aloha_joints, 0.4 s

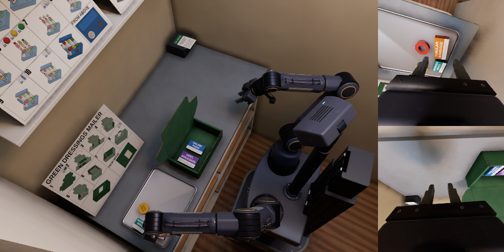R joints -27 -23 0 111 -33 68 26, 352 -235 153, 58 1 -81, 0 100 1, 34. L joints 19 12 -3 69 -14 79 -18, 462 463 93, 21 1 -98, -9 100 -1, 63. Torso joints 254. Base. Camera 131 558 1364, 28 -40 -87, -91 -41 -9
[0.327, 0.214, -0.055, 1.209, -0.242, 1.386, -0.321, 0.57, -0.471, -0.399, -0.008, 1.936, -0.575, 1.189, 0.460, 0.31, 0.254, 0.000, 0.000, 0.000]

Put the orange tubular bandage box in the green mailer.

[0.329, 0.218, -0.057, 1.236, -0.244, 1.357, -0.316, 0.52, -0.471, -0.399, -0.007, 1.935, -0.575, 1.189, 0.460, 0.31, 0.254, 0.000, 0.000, 0.000]
